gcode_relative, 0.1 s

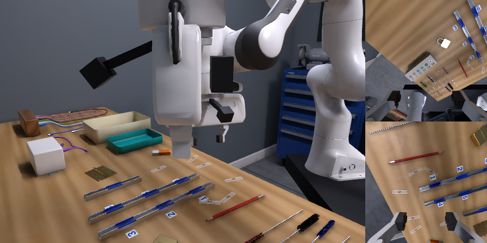R 525 -40 134, -3 18 -98, 92 39 4, 60. L 566 268 263, 0 0 -100, 0 -100 0, 80. Camera 552 550 358, 5 -96 -29, -100 -5 -2

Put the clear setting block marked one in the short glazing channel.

T1 G91 G1 X-0.9 Y14.4 Z-6.8 A0.3 B0.4 C-4.5 S60.0
